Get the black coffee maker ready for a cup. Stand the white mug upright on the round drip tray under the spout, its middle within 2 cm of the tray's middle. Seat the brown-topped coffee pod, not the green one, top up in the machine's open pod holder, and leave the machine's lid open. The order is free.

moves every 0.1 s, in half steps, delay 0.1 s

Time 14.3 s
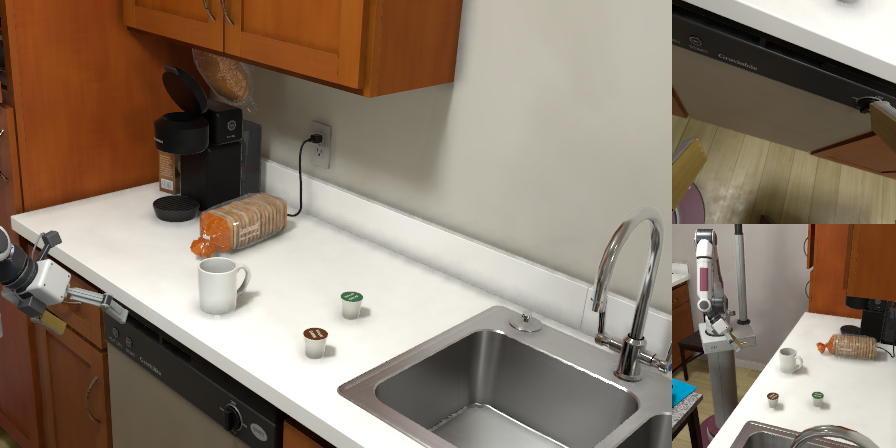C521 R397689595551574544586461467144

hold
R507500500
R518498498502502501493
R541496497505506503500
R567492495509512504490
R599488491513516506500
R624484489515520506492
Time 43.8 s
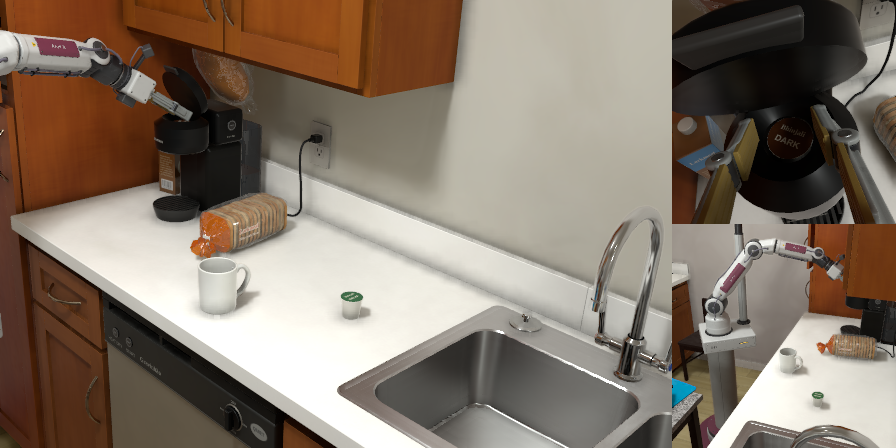C521 R409628759561556557568501426053

R483480483503500495500
R473470472505500493500
R460462455506502495500
R453460438506502495504
R457468421505506496500
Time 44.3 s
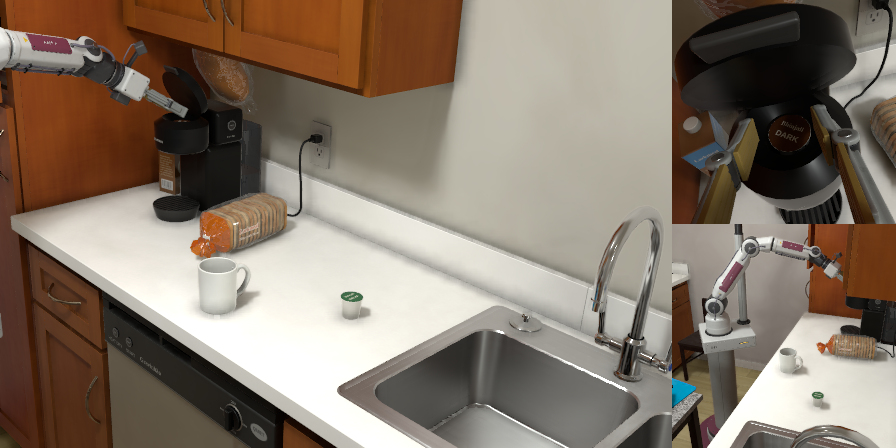C521 R405624755563552558567501426053

R471484405502510497509
R498506391500518500500
R523528380499524502506
R544546370498530503500
R558556365498534503507
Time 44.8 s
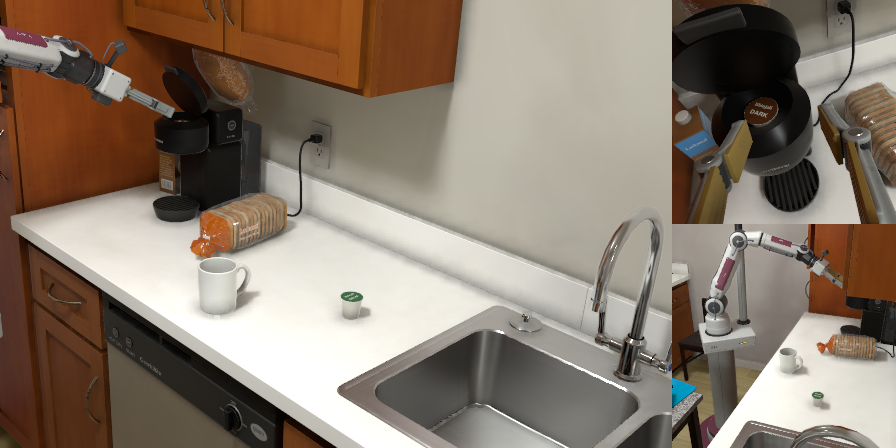C521 R401622739567550554562501422068

R561562360498536503500
R562564358499536502506
R559564356499536502500
R557564355499536502506
R554564352498536503500
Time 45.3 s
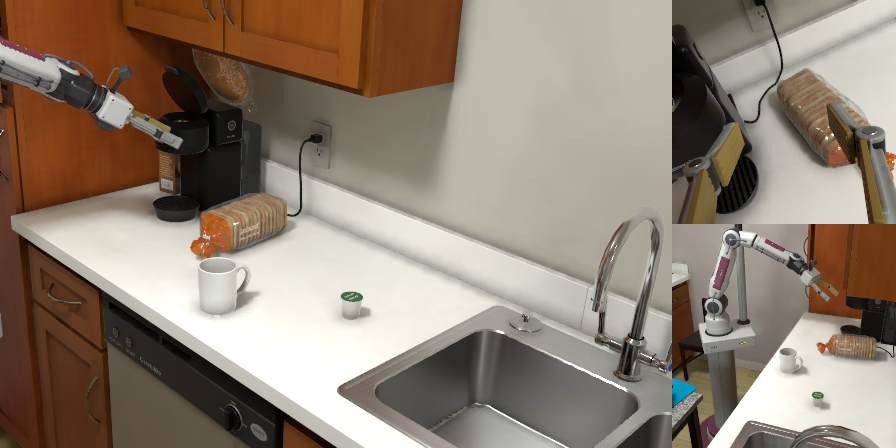C521 R413634711577552537542502409085

R551564353498536503506
R551566353498536503500
R551566353498536503506
R550564352498538503500
R550564352498538503506
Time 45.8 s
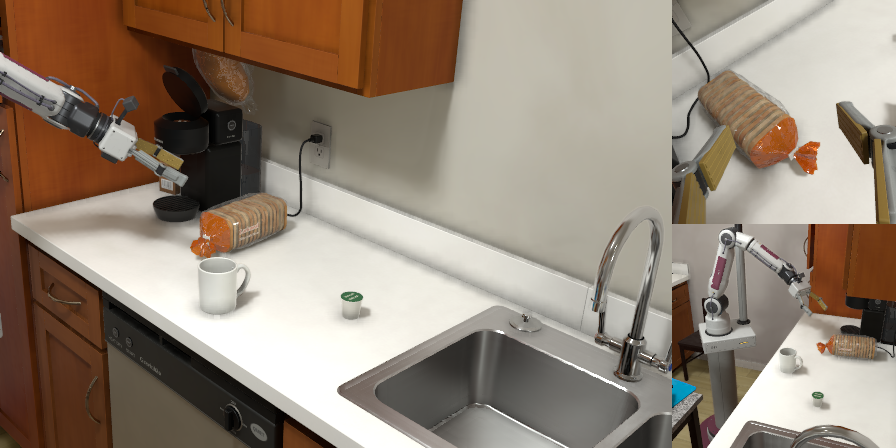C521 R423645684583553519521502402100

R550564352499538502500
R550564352499536502507
R550564352499536502500
R549562356498536503503
R545556368498532503500
